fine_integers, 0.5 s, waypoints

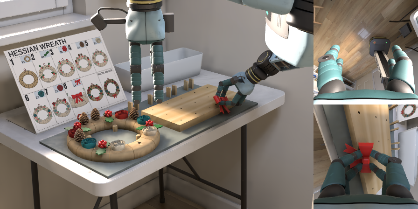R 132 -562 62, 66 -29 -70, 39 -66 64, 11, tips 18 -13 129, 19 15 130, -19 15 130, -19 -14 130. L 427 306 443, 0 0 -100, 0 -100 0, 112, tips 19 66 131, 19 -66 131, -19 -66 131, -19 66 131. Base. Camera 448 1182 754, -4 -93 -37, -100 5 -1
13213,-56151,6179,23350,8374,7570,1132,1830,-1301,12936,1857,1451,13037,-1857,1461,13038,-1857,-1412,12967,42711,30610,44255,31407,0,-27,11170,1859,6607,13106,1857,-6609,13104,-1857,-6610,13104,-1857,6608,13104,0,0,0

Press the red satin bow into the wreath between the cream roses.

14522,-54866,11318,24045,8745,6919,0,1862,1429,11269,1857,-2787,9734,-1857,-2783,9781,-1857,2617,9868,42710,30614,44257,31415,0,-48,11170,1859,6607,13106,1857,-6609,13104,-1857,-6610,13104,-1857,6608,13104,15,-20,-2
